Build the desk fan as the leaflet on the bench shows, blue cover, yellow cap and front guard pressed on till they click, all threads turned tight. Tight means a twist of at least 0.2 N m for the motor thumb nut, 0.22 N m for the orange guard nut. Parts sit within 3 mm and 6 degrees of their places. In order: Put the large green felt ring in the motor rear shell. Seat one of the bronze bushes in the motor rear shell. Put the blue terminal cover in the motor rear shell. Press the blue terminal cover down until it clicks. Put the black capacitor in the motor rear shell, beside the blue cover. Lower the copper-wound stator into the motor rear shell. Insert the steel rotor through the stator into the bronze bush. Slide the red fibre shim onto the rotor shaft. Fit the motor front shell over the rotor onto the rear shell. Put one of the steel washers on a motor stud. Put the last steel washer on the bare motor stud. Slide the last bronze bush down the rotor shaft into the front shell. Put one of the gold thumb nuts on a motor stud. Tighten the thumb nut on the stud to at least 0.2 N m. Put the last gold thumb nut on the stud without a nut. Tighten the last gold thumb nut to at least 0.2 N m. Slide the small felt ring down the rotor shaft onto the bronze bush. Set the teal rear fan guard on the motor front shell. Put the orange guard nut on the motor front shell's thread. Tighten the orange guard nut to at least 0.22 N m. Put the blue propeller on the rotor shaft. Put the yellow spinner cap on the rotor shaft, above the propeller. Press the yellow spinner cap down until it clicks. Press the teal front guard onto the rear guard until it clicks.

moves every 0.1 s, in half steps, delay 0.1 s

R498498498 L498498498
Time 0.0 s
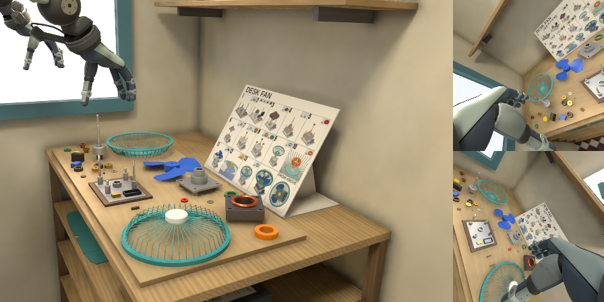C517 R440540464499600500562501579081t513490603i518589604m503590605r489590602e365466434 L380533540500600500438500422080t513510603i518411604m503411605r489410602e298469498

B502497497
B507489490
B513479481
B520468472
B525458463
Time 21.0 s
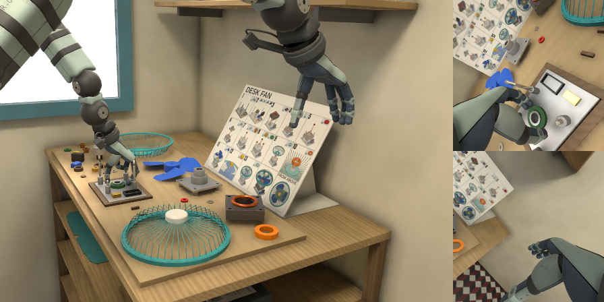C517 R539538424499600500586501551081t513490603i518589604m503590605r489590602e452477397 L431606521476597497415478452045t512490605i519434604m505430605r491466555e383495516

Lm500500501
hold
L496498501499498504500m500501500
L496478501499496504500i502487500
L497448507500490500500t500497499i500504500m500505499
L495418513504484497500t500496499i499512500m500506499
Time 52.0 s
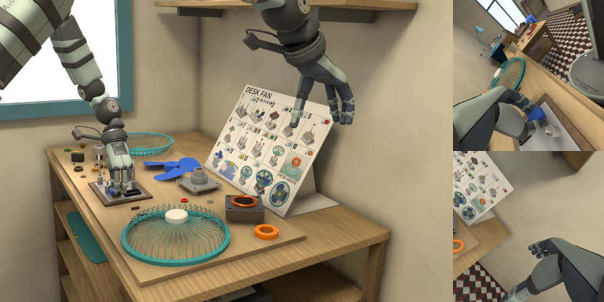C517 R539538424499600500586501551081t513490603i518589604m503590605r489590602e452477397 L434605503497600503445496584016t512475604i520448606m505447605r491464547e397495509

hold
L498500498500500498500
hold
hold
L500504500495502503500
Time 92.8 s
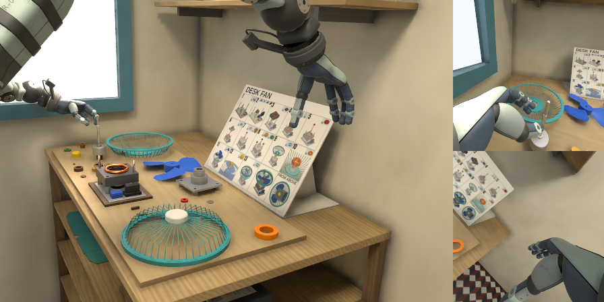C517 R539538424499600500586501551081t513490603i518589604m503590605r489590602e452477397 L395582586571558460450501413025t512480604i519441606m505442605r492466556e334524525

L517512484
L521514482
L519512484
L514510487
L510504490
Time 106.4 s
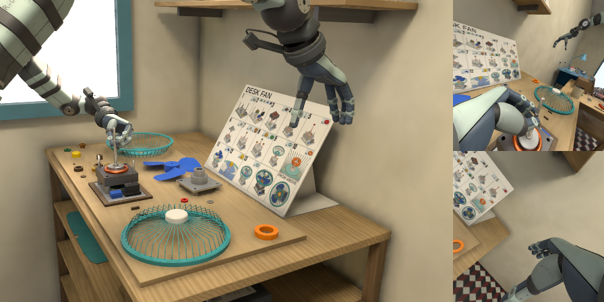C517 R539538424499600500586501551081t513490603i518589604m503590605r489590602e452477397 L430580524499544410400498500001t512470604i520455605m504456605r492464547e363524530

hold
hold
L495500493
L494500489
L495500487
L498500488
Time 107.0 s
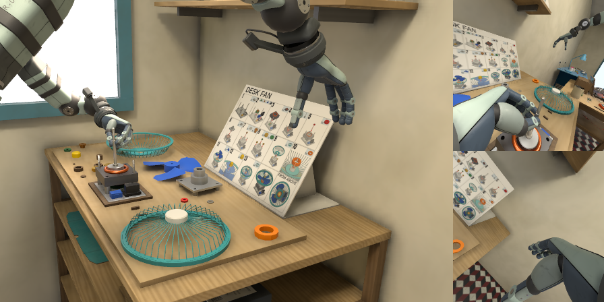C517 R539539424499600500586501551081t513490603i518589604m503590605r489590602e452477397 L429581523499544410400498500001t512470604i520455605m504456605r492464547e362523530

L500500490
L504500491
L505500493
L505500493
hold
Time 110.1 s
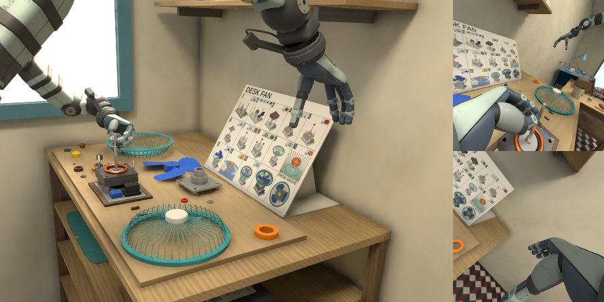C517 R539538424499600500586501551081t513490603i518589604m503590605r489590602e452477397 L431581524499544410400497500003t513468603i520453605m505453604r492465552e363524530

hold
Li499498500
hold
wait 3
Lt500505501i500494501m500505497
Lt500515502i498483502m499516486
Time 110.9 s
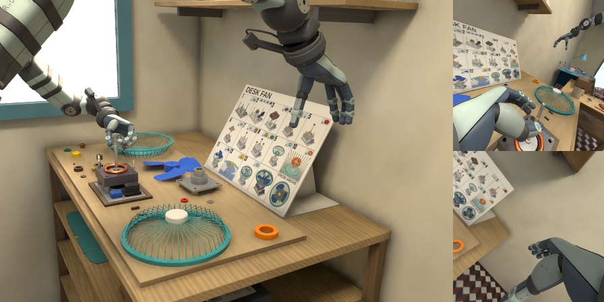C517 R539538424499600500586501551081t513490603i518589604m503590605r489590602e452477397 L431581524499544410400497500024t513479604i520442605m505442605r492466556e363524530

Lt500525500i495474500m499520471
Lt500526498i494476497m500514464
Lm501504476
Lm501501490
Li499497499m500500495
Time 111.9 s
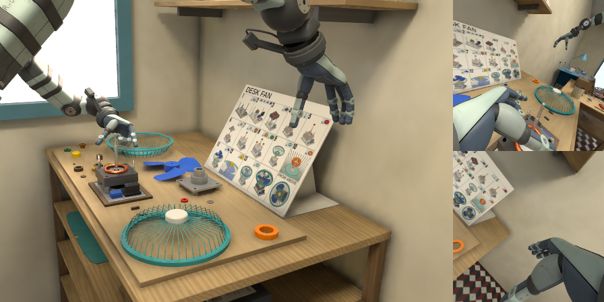C517 R539538424499600500586501551081t513490603i518589604m503590605r489590602e452477397 L431581524499544410400497500060t513510603i513411604m505463563r492466556e363524530

L504478530518518488500t500489495i500509499
L513480524522522485500t500489489i500510493
L524490507524522485500t500489488i500509489
L538504486525524483500t500490491i500509488
L547516470527524482500t500490496i500509493
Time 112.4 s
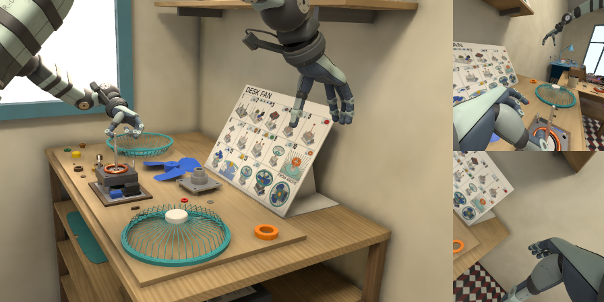C517 R539538425499600500586501551081t513490603i518589604m503590605r489590602e452477397 L434578530491560420402508517034t513492593i513427596m505463563r492466556e367528530

L550522463527524482500t500497498i500509497
L550520463525524483500t500497500i500503500
L548522464525524483500t501497500i501504500
L548524464525524483500
L548522464527524482500
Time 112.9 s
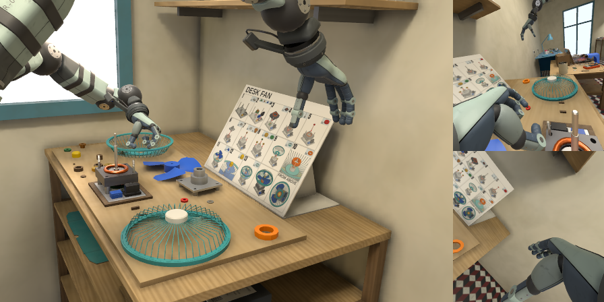C517 R539538424499600500586501551081t513490603i518589604m503590605r489590602e452477397 L448585522486579440410516541021t514484591i514437592m505463563r492466556e383526526

L547522462527522482500t500501499i500502499
L550522463525522483500t500503500i500501500
L548522464525524485500t500499500
L548524464525524485500i500503500m500500499r500500499
L548524464527524482500t500501500i500499500m500500499r500499500
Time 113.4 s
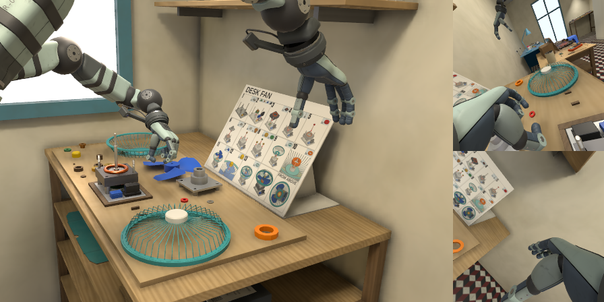C517 R539538424499600500586501551081t513490603i518589604m503590605r489590602e451477397 L461592514488592463425516564020t514484591i514439592m505463563r492466556e399524519

L546524464525524483500t500499500i500499500m501500500r500499500
L546522464525524483500m500500501r500500501
L544526467525522483500
L539532470525522483500
L526538476520518486500
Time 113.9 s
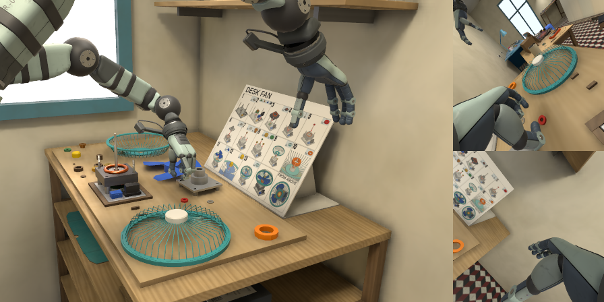C517 R539538424499600500586501551081t513490603i518589604m503590605r489590602e451477397 L474599506498599487443510581018t514482591i514439592m505463563r492466556e412524508

L513536485515512491500r500500499
L503522493507506495500
hold
hold
hold
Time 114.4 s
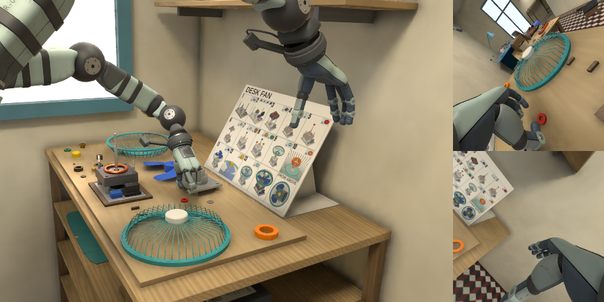C517 R539538424499600500586501551081t513490603i518589604m503590605r489590602e451477397 L478606504503600495450506586018t514482591i514439592m505463563r492466555e417526503

hold
hold
L496498499
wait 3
L498510498
L498524498
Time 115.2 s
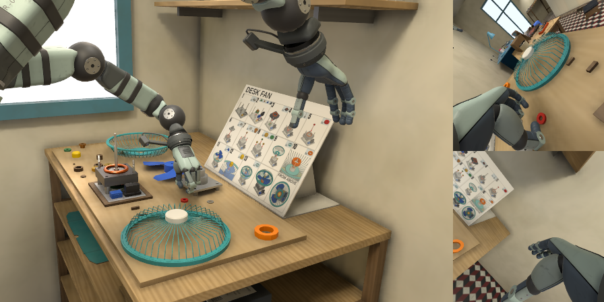C517 R539538424499600500586501551081t513490603i518589604m503590605r489590602e451477397 L477606504503600495450506586018t514482591i514439592m505463563r492466555e417526503

L497528496
L497526496
L497520496
L497514496
hold
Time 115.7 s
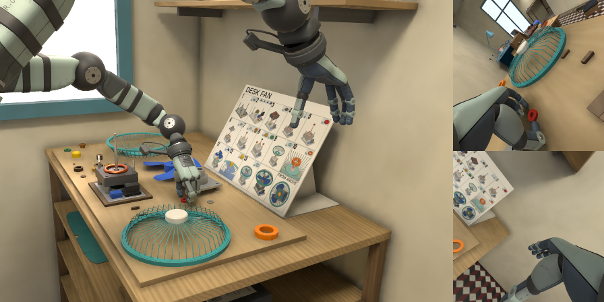C517 R539539424499600500586501551081t513490603i518589604m503590605r489590602e451477397 L478613504503600495450506586018t514482591i514439592m505463563r492466555e417532504

L497502496
Lt500498500i500502500
Lt500495500i500505500
hold
Li501505500
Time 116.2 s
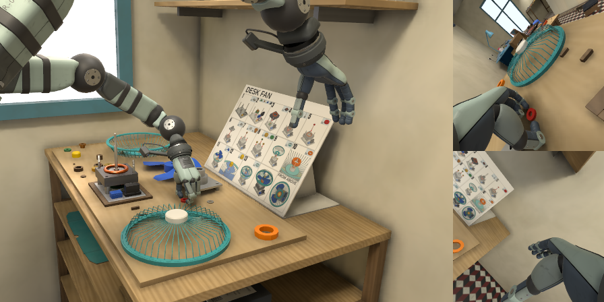C517 R539538424499600500586501551081t513490603i518589604m503590605r489590602e451477397 L478613504503600495450506586016t514481590i514442592m505463563r492466555e417532504

Li501505500
Li501505500
Lt500497500i500505500
Lt500496500i500505500
Lt501496500i501505500
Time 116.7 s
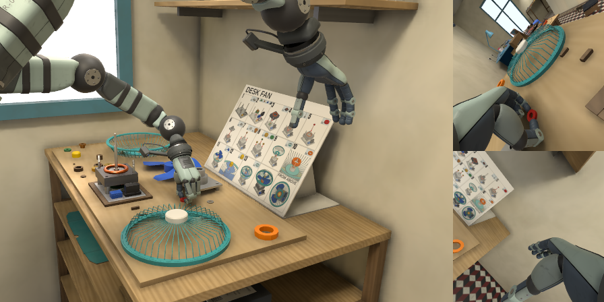C517 R539538424499600500586501551081t513490603i518589604m503590605r489590602e452477397 L478613504504600495450506586009t514478590i515449592m505463563r492466555e417533504

Lt500499500i500502499m500500499
Lt501497499i501503498m500500497r500500498
hold
L495500497t501496499i501505498m500500497r500500497
L495490497t500497499m500500497
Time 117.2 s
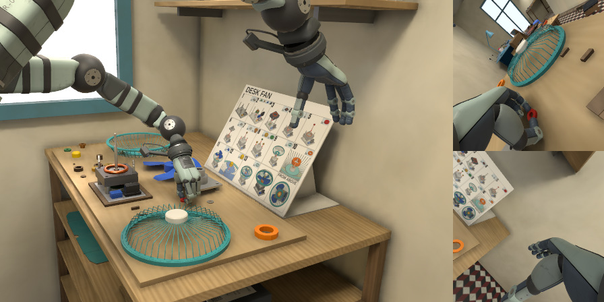C517 R539538424499600500586501551081t513490603i518589604m503590605r489590602e451477397 L478613504504600495450506586007t515476590i516449592m505463560r492466553e417533504

L497478496
L497464496m500500497r500500498
L497460496
L497472496
Lm500499498r500499498
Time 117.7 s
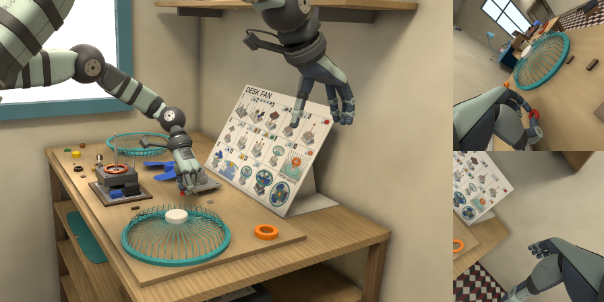C517 R539538424499600500586501551081t513490603i518589604m503590605r489590602e451477397 L478606504504600495450506586007t515476591i515450592m505463556r492466550e417527503

hold
hold
L480484504500498502500
L462466512499494504500
L444448517499492504500
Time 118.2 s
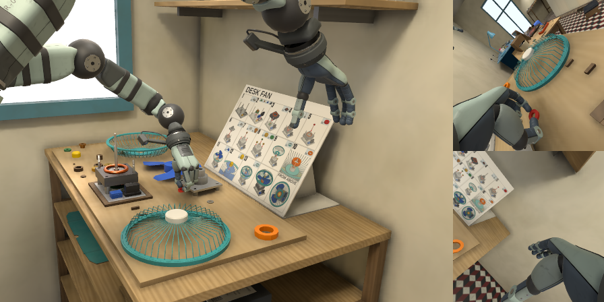C517 R539539424499600500586501551081t513490603i518589604m503590605r489590602e451477397 L476604505502600495449505586007t515476591i515450592m505462554r492465549e417524503

L431440520499490504500
L423434524499488504500
L422432526497488507500
L422432528497488507500
L422432526499488506500
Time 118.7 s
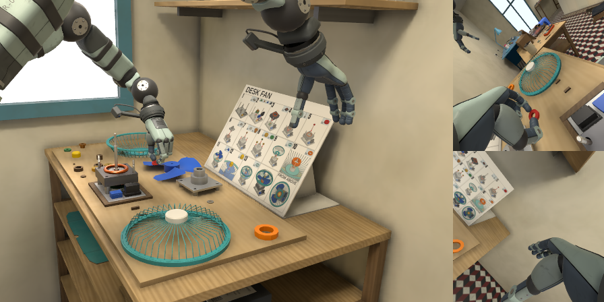C517 R539538424499600500586501551081t513490603i518589604m503590605r489590602e451477397 L457588511499600494440504580007t515476591i515450592m505462554r492465549e410503502

L422432526499488506500e444438505
L424434526497490507500
L424438526497490507500
L427450525499490506500e448462504
L446482517499492504500e459480510
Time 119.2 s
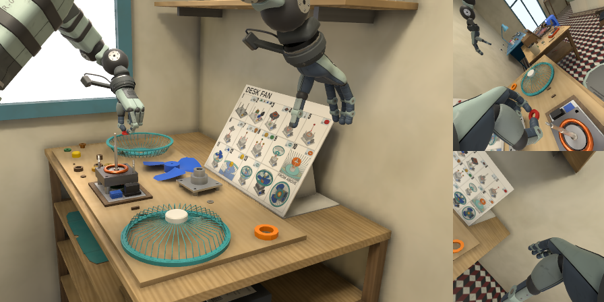C517 R539538424499600500586501551081t513490603i518589604m503590605r489590602e451477397 L437571519494600492432502573007t515476591i515450592m505462554r492465549e396487502

L469514508498494502500e482502514
L488520502
hold
hold
hold
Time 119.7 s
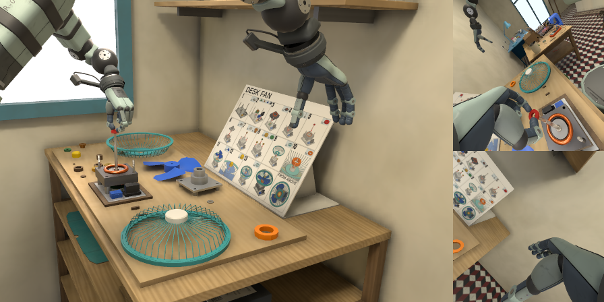C517 R539539424499600500586501551081t513490603i518589604m503590605r489590602e452477397 L431572521493599491429502570007t515476591i515450592m505462554r492465549e391485504

hold
hold
hold
hold
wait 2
L500498498491500506500
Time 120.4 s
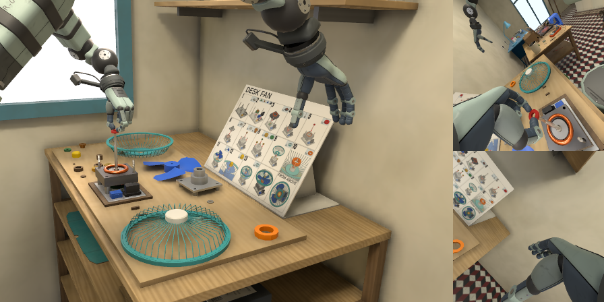C517 R539538424499600500586501551081t513490603i518589604m503590605r489590602e452477397 L431572521493599491429501570007t515476591i515450592m505462554r492465549e391485504

L500500500484500511500t499496498r500499499
L498504502487500509500
L498506500495500503500
L497504496
L499504494498500502500
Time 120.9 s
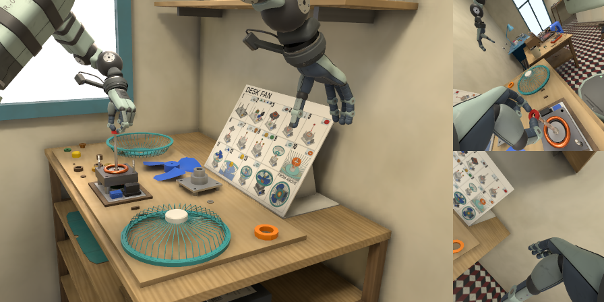C517 R539539425499600500586501551081t513490603i518589604m503590605r489590602e452477397 L431573521488598483429503570007t514476591i515450592m505462554r492464548e389489509

hold
L500500498500500500500
hold
hold
L498510498493500505500
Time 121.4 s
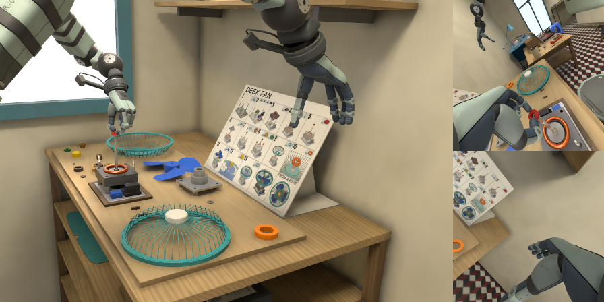C517 R539538424499600500586501551081t513490603i518589604m503590605r489590602e452477397 L431574521487597482429503570007t514476591i515450592m505462554r492464548e390490509

L500524498486502513500
L500526498483502516500
L500520500483500518500
L500514498483500518500
L500514498483500518500
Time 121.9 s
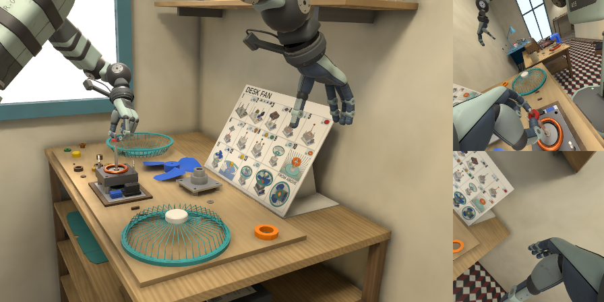C517 R539539425499600500586501551081t513490603i518589604m503590605r489590602e452477397 L431579521475592470429503570007t514476591i515450592m505462554r492464548e388500516

L500520498486500513500
L498526498491500508500
L497528496
L499526496
L499526496
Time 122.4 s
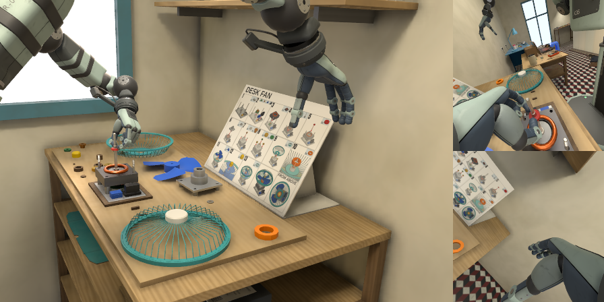C517 R539538424499600500586501551081t513490603i518589604m503590605r489590602e451477397 L431585521467586462429504570007t514475591i515450592m505462554r492464548e386512522

L499526496t500497498i500504498
L497528496t500499498i500503498m500501501r500501501
L499528496i500503499m500501502r500501502
L499526496t501499499
L499526496r500500502
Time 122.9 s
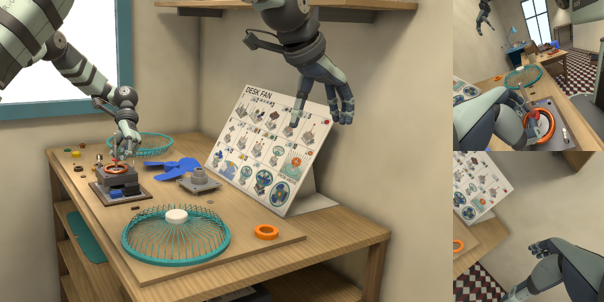C517 R539538424499600500586501551081t513490603i518589604m503590605r489590602e451477397 L431593521467586462429504570006t514475590i515449592m505463556r492465549e388517523

L497520496
L497516496t500499499
Li500501500r500500499
Lt500501500i500499500
hold
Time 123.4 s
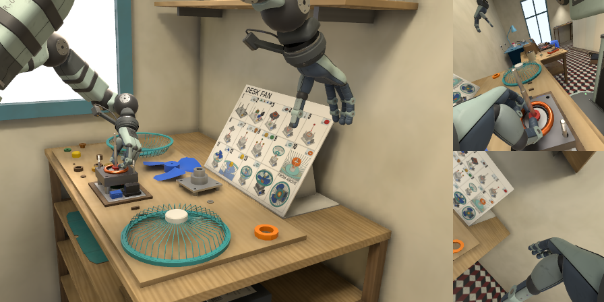C517 R539538424499600500586501551081t513490603i518589604m503590605r489590602e451477397 L431597521467587462429504570006t514475590i515449593m505463556r492465550e389520523

Lt500502500i500499499
Lt499504500i499494499m500500503r500501502
Lt499507501i499491499m500500504r500501504
Lt499505501m500500504r500501505
Lt500502500m500500503
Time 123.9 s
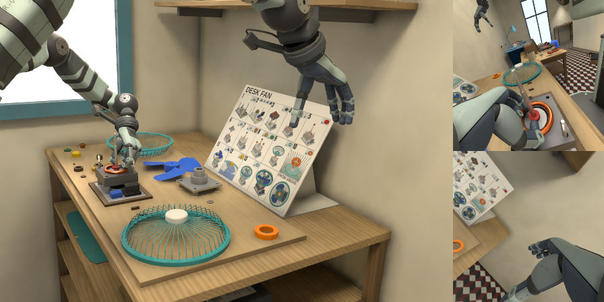C517 R539538424499600500586501551081t513490603i518589604m503590605r489590602e451477397 L431597521467587462429504570016t513481591i514442592m505463559r492466552e389520523

Lm500500502
Lt501500500r500500501
Lm500500501
hold
Lt500499500
hold
L499496496
L499482496
L499464496
L507454495507500495500
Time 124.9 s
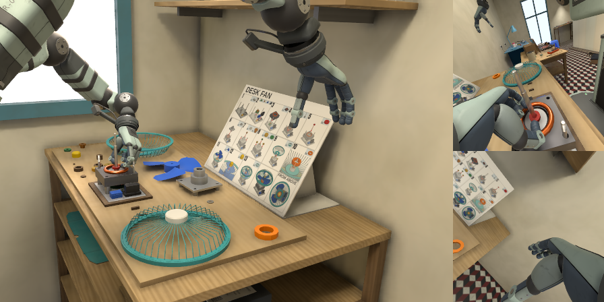C517 R539538424499600500586501551081t513490603i518589604m503590605r489590602e452477397 L431596521467587462429504570017t514481591i514440591m505463562r492466555e389519523

L515454495516500487500i500501500
L532462498521500482500
L547476499524500479500
L555488501526500478500
L555496501528500478500
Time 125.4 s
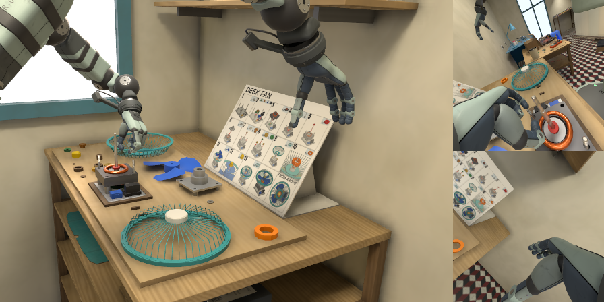C517 R539538424499600500586501551081t513490603i518589604m503590605r489590602e452477397 L438586521478594475429503571016t514481591i514441591m505463562r492466555e394506517

L553502502526498476500
L549510500526498476500
L535524499521500484500
L518532498514500489500
L506524499507500495500
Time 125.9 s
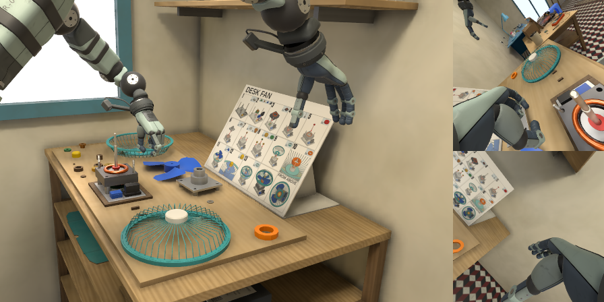C517 R539538424499600500586501551081t513490603i518589604m503590605r489590602e451477397 L452589523497600497429500570016t514481591i514441591m505463562r492466555e403500508

hold
hold
hold
hold
Lt500502503i500496505m500500504
Lt500510510i501487512m499496519
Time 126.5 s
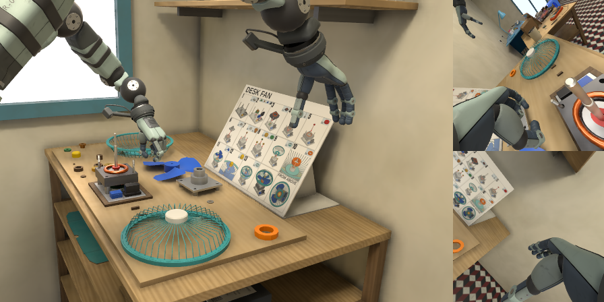C517 R539538424499600500586501551081t513490603i518589604m503590605r489590602e451477397 L453592523500600500429500570016t514481591i514441591m505463562r492466555e404501507

Lt499521513i501477512m499479535
Lt500524509i505479507m500459536
Lt499519503i503486501m501457523
Li504493499m501469506
Lt499505499m501483500
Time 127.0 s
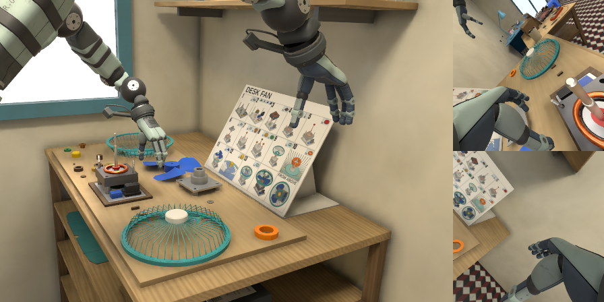C517 R539538424499600500586501551081t513490603i518589604m503590605r489590602e451477397 L453592523500600500429500570073t514506604i517414605m505428605r492466555e404501507

Li502499500
Lm500496500
L502498498500498498500t500499500i500505501m500503500
L523494502500492498500t500495501i500508501m500507500
L550490504500484500500t500492501i500510500m500510500
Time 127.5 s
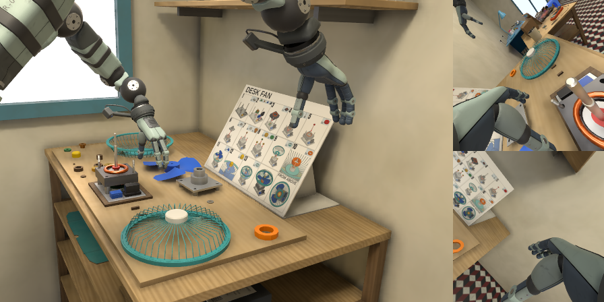C517 R539538424499600500586501551081t513490603i518589604m503590605r489590602e451477397 L453592523500600500429500570080t513510603i520412605m505412605r492466555e404501507

L579486507500476502500t500490501i500510500m500510500
L600484509502470500500t500489500i500510500m500511500
L606484509502468500500t500489500i500506500m500510500
L600488509500468500500t500495500i500505500m500505500
L573506506500476498500t500495500i500503500m500503500
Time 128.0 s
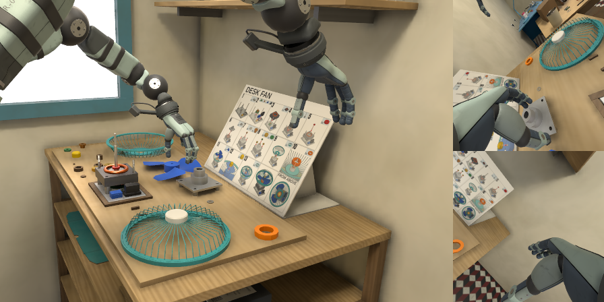C517 R539539424499600500586501551081t513490603i518589604m503590605r489590602e451477397 L474589526499600500415499553055t513496604i520428605m505428605r492466555e409507506

L542524504502484498500
L515520501t500492500i500503500m500504500r500500498
L502506500t500498500i500501500m500501500r500500501
Lr500500501
Lr500500501
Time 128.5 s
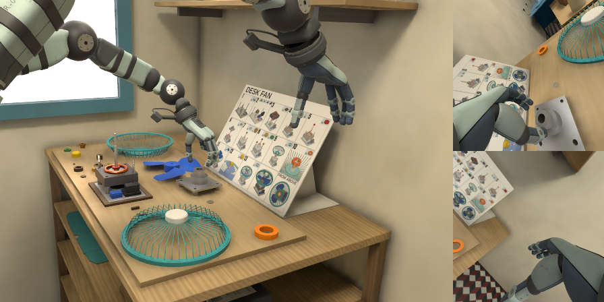C517 R539538424499600500586501551081t513490603i518589604m503590605r489590602e451477397 L486592527500600500409500541043t513488604i519432605m505432605r492466555e412514506

hold
hold
L497510496
L497522496
L497528496
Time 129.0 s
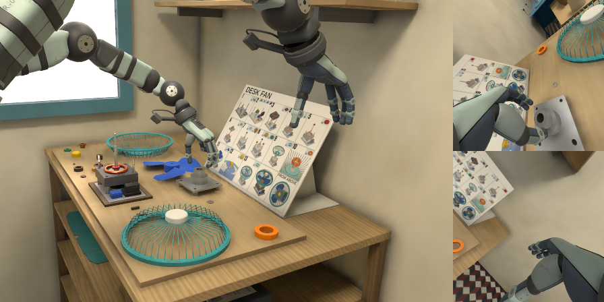C517 R539538424499600500586501551081t513490603i518589604m503590605r489590602e451477397 L485594527500600500409500542045t513490604i520432605m505432605r492466556e413515506

L498524498
L498520498
L498512498
L497506496
hold
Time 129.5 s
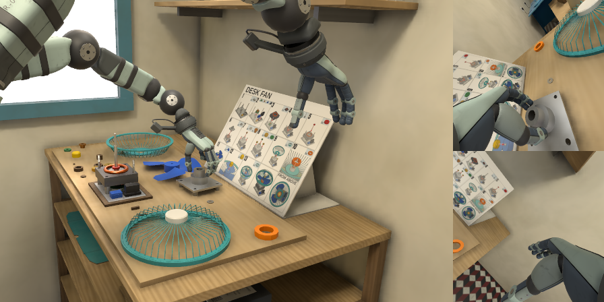C517 R539539424499600500586501551081t513490603i518589604m503590605r489590602e451477397 L486599527500600500409500542045t513490604i520432605m505432605r492466556e413519506

hold
Lt500498500i500502500m500502500
Lt500495500i500505500m500505500
Lm500505500
Lt500495500i500505500m500505500
Lt500496500i500505500m500505500
Lt500496500i500505500m500505500
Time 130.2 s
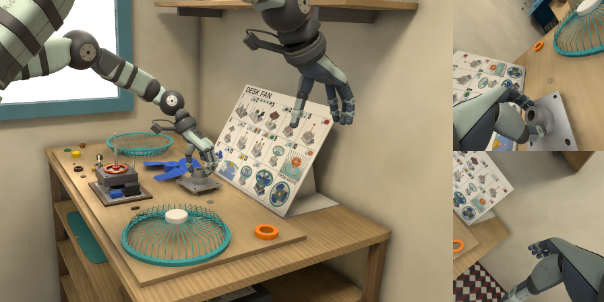C517 R539538424499600500586501551081t513490603i518589604m503590605r489590602e451477397 L486599527500600500409500542036t513485605i519437605m505437605r492466556e413519506

Lt499496500i500505500m500505500
Lt499496500i500505500m500505500
Lt500498500i500505500m500501500
Lt501494499i500502500m500502499r500500499
Lt501486497i500504499m500505498r500500498
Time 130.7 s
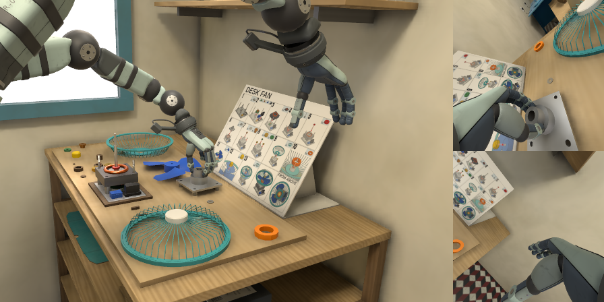C517 R539538424499600500586501551081t513490603i518589604m503590605r489590602e451477397 L486599527500600500409500542026t512482605i520443606m505443606r492466556e413519506

Lt502480494i499508497m500508496r500500497
Lm500508497
L497494496t502481494i499511497m500510497r500500498
L497486496t502481494r500500498
L498478498r500500498
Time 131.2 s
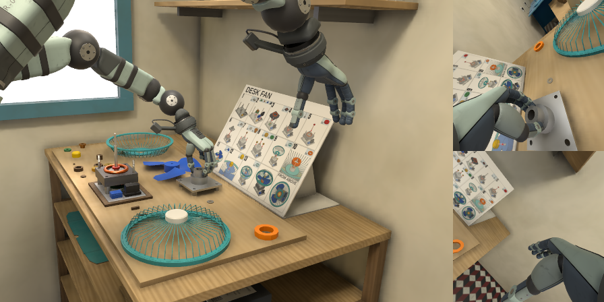C517 R539539424499600500586501551081t513490603i518589604m503590605r489590602e451477397 L485599527500600500409500542023t513479604i521443605m506443605r492466552e413519506

L498472498t502480494i498512497m499510496r500500498
L497466496r500500498
L497462496t502479493r500500498
L497474496r500499498
hold
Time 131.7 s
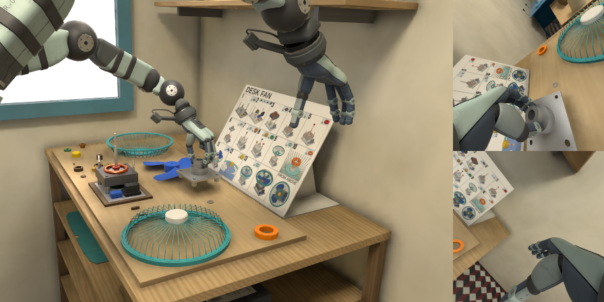C517 R539538424499600500586501551081t513490603i518589604m503590605r489590602e451477397 L486592527500600500409500542023t513479604i521443606m505444605r492466549e413514505

hold
hold
L498474498r500499499
L498448498
L495420497
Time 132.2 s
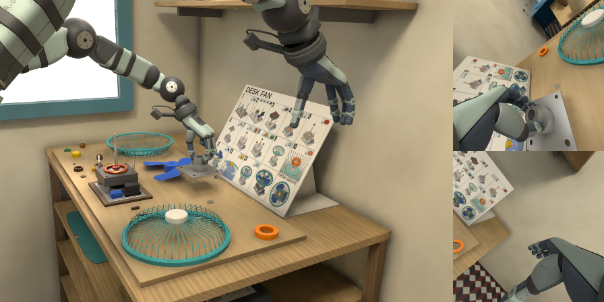C517 R539539424499600500586501551081t513490603i518589604m503590605r489590602e451477397 L486588527500600500409500542023t513479604i521443606m505444605r492465547e412513505

L487406495498502500500
L466402493
L444412493500502498500
L422432489500504498500t503479494i497513496r500499500
L405454486
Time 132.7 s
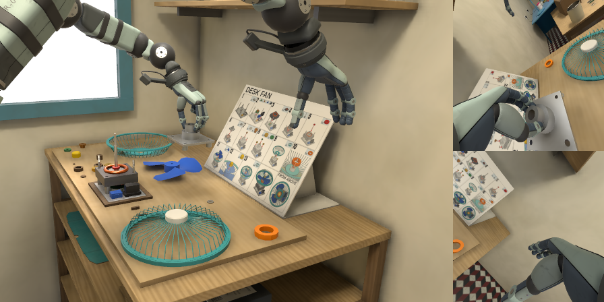C517 R539539424499600500586501551081t513490603i518589604m503590605r489590602e451477397 L477566526501600500410501543023t513479604i521443606m505444605r492464547e405496503

L397468486
L395472486500502500500
L394474489500504500500
L393476487
L395478486498502500500
